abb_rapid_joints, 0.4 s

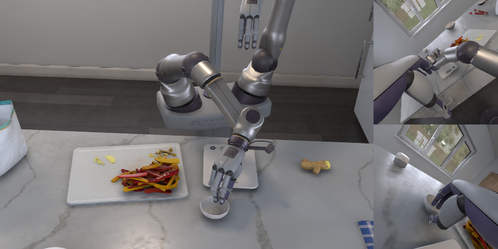R joints -13 59 69 -95 61 112, 773 -225 32, 29 -29 -91, 64 -65 41, 26, tips 16 30 137, 24 73 137, 5 73 138, -11 31 88. L joints -66 7 93 -34 72 46, 321 -16 325, 0 0 -100, -92 39 0, 106, tips 17 12 136, 28 -115 137, 5 -116 138, -18 -116 134. Camera 1771 -613 979, -81 22 -55, 25 97 2
T_ROB_R: MoveAbsJ [-13.2,59.0,69.0,-95.0,60.9,112.0], vmax, fine, tool0;
T_ROB_R: g_MoveTo 26.3;
T_ROB_R: Set_thumb [16.0,30.2,136.6];
T_ROB_R: Set_index [24.4,73.0,137.4];
T_ROB_R: Set_middle [5.5,73.0,137.8];
T_ROB_R: Set_ring [-10.9,31.0,88.1];
T_ROB_L: MoveAbsJ [-66.1,7.2,92.7,-33.9,71.6,45.7], vmax, fine, tool0;
T_ROB_L: g_MoveTo 105.6;
T_ROB_L: Set_thumb [16.5,12.1,135.8];
T_ROB_L: Set_index [28.4,-114.9,137.3];
T_ROB_L: Set_middle [5.5,-115.6,137.8];
T_ROB_L: Set_ring [-17.6,-116.0,133.8];

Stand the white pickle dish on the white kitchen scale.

T_ROB_R: MoveAbsJ [-12.9,59.2,69.3,-95.5,60.7,112.6], vmax, fine, tool0;
T_ROB_R: g_MoveTo 20.6;
T_ROB_R: Set_thumb [16.0,35.2,136.6];
T_ROB_R: Set_index [24.4,70.0,137.4];
T_ROB_R: Set_middle [5.5,68.0,137.7];
T_ROB_R: Set_ring [-10.9,31.1,88.2];
